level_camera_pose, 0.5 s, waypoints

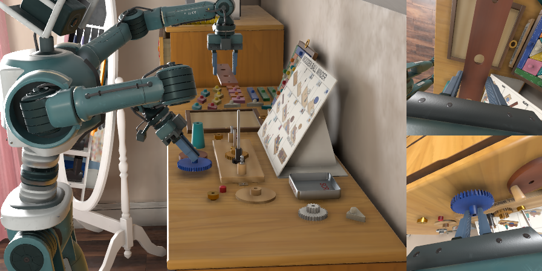R -34 579 1763, 65 76 -8, 11 1 99, 16. L 64 429 2179, -1 100 0, 100 1 6, 51. Base. Camera 1660, 0 28 96, 100 1 0
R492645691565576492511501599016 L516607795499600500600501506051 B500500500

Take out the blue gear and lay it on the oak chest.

R491650690565576491511501599000 L516607795499600500600501506041
